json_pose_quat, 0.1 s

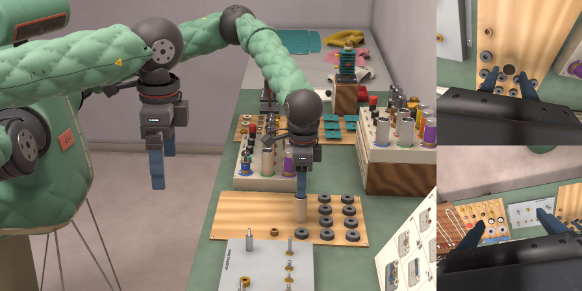R 508 -540 347, 0 0 -100, 0 100 0, 110. L 766 -159 94, 0 0 -100, 5 100 0, 44. Base. Camera 676 -1408 793, -8 90 -42, 100 7 -3
{"right": {"position": [0.508, -0.540, 0.347], "rotation": [0.001, 0.000, -1.000, -0.001], "gripper": 0.110}, "left": {"position": [0.766, -0.159, 0.094], "rotation": [0.002, 0.026, 1.000, 0.001], "gripper": 0.044}, "base": [0.000, 0.000, 0.000]}

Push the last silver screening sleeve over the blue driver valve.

{"right": {"position": [0.508, -0.539, 0.347]}, "left": {"position": [0.766, -0.158, 0.081]}}
